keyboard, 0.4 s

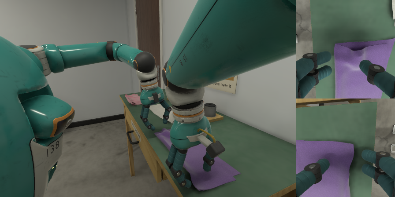R 99 260 263, 16 99 5, -93 17 -33, 46, tips 0 -32 145, 12 31 147, -12 31 147. L 28 245 492, 17 98 6, 92 -18 34, 40, tips 0 29 145, 12 -28 146, -12 -28 146. Base. Camera 1160, -1 28 96, 100 5 0

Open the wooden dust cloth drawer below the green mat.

R> d7 r28 w6 k1 j1 L> a12 r20 w47 i1 l2
